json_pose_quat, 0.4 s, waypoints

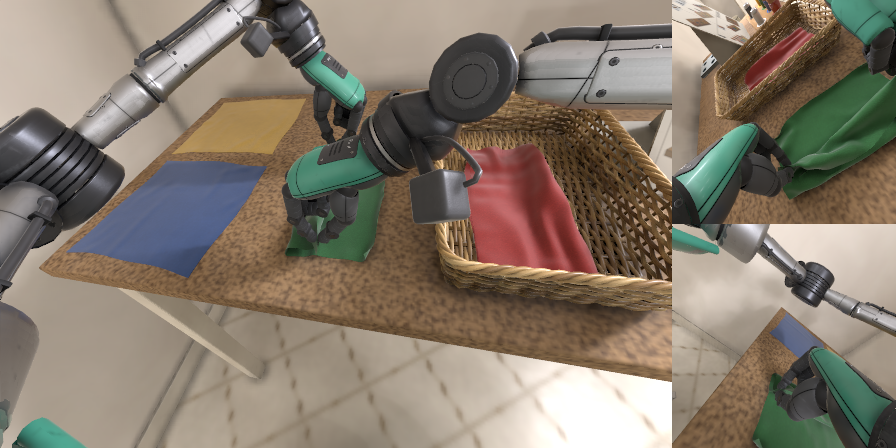R 423 164 843, -4 21 -98, -14 97 21, 0, tips 14 41 123, 17 55 124, 7 45 63, -10 43 56, -22 42 51. L 628 217 840, -3 21 -98, -15 97 21, 0, tips 14 -39 123, 17 -53 124, 7 -45 63, -10 -43 56, -22 -42 51. Base. Head 22 28. Camera 242 34 1096, 59 33 -74, 35 -93 -14
{"right": {"position": [0.423, 0.164, 0.843], "rotation": [0.012, 0.072, -0.992, -0.105], "gripper": 0.000, "thumb": [0.014, 0.041, 0.123], "index": [0.017, 0.055, 0.124], "middle": [0.007, 0.045, 0.063], "ring": [-0.010, 0.043, 0.056], "little": [-0.022, 0.042, 0.051]}, "left": {"position": [0.628, 0.217, 0.840], "rotation": [0.006, 0.075, -0.991, -0.106], "gripper": 0.000, "thumb": [0.014, -0.039, 0.123], "index": [0.017, -0.053, 0.124], "middle": [0.007, -0.045, 0.063], "ring": [-0.010, -0.043, 0.056], "little": [-0.022, -0.042, 0.051]}, "base": [0.000, 0.000, 0.000], "head": [0.386, 0.488]}

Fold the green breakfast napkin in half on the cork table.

{"right": {"position": [0.426, 0.150, 0.827], "rotation": [0.014, 0.071, -0.989, -0.126], "thumb": [0.016, 0.046, 0.120], "index": [0.018, 0.049, 0.122], "middle": [0.007, 0.046, 0.063], "ring": [-0.010, 0.044, 0.055], "little": [-0.021, 0.042, 0.051]}, "left": {"position": [0.631, 0.206, 0.829], "rotation": [0.009, 0.075, -0.989, -0.127], "thumb": [0.016, -0.047, 0.121], "index": [0.018, -0.046, 0.122], "middle": [0.007, -0.044, 0.064], "ring": [-0.010, -0.042, 0.057]}}
